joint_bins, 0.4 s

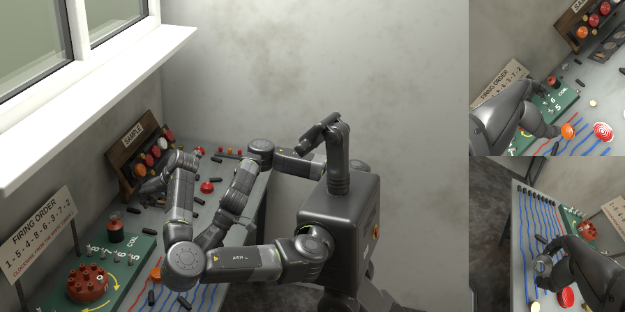R joints 99 -1 -89 102 -113 61 -139, 355 209 75, 0 0 -100, 37 93 0, 49, tips 15 13 124, 24 77 126, 7 78 125, -10 41 57, -21 41 52. L joints 112 48 -76 106 74 -90 55, 537 203 234, 0 0 -100, -100 0 0, 74, tips 15 -2 124, 24 -91 125, 6 -91 125, -10 -40 66, -21 -39 59. Torso joints 191. Base. Camera -215 1169 1132, 39 -77 -51, -88 -47 2

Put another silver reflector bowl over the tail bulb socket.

135 178 134 169 126 143 153 92 128 128 128 128 128 128 128 128 128 128 128 128 128 129 127 128 128 128 128 128 128 128 196 128 128 128 128 128 128 128 128 128 128 128 128 128 128 128 128 128 128 128
